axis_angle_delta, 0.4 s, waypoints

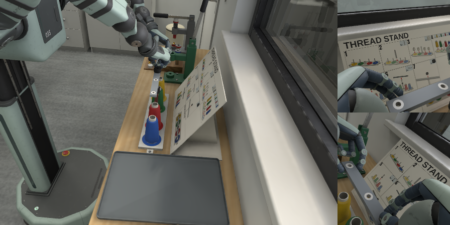R 493 4 1012, -16 35 -92, 90 43 1, 2, tips 18 36 101, 16 47 102, 7 55 105, -9 35 48. L 495 132 992, -1 -71 -70, -100 1 0, 22, tips 12 -22 104, 20 -57 105, 6 -57 105, -8 -34 55. Base. Camera 558 -789 1430, -1 78 -62, 100 6 7

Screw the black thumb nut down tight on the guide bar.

right position: 0.3 -0.7 -0.5; rotation: -0.01 0.03 -1.00 24.8; gripper: 0.0; thumb: 0.1 3.1 -2.0; index: 0.0 -2.0 -0.9; middle: -0.3 -2.7 -1.3; ring: 0.0 0.1 -0.1
left position: 0.2 -0.2 -0.1; rotation: 0.88 0.48 -0.02 0.2; gripper: 2.2; thumb: 0.0 0.0 0.0; index: 0.0 0.0 0.0; middle: 0.0 0.0 0.0; ring: 0.0 0.0 0.0
base: 0.0 0.0 -0.1
